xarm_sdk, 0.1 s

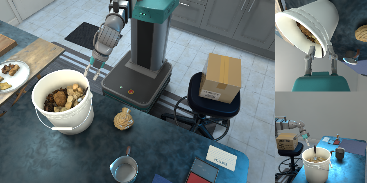R 660 131 262, 49 -27 -83, -39 79 -48, 30. Camera 1064 591 925, -52 -29 -80, -50 87 1
arm.set_servo_cartesian([660.3, 130.9, 262.0, -150.1, 16.1, -144.4])
arm.set_gripper_position(362)

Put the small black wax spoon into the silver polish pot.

arm.set_servo_cartesian([660.3, 131.0, 255.0, -149.6, 16.3, -144.3])
